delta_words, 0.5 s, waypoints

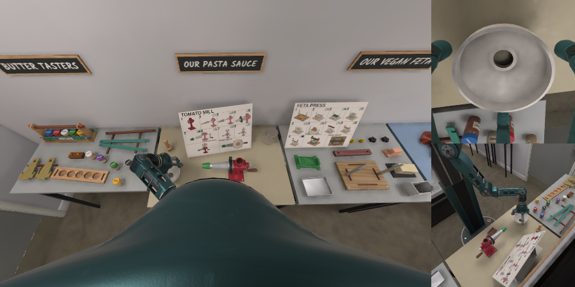R -257 825 306, -1 100 0, -62 -1 -78, 129, tips 0 -73 153, 63 36 153, -63 36 153. Base. Camera 901, 0 86 51, 100 0 0

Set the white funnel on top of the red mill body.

R right 0 close 28t500506500i485492500m515492500
